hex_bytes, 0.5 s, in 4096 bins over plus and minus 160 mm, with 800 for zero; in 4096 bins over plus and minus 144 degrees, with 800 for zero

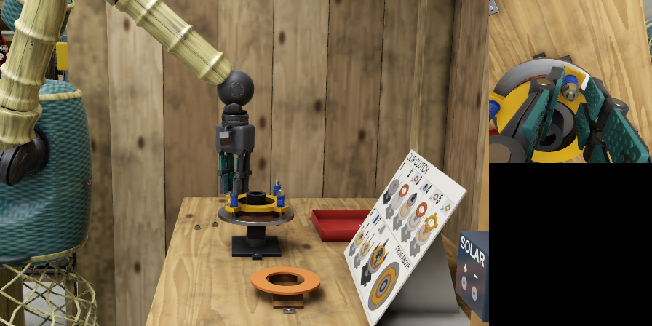R -21 338 1469, 0 100 0, -83 -1 57, 25. Base. Camera 512, 0 19 98, 100 -1 0

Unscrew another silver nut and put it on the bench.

8068068037FE8067FFFFF800800800
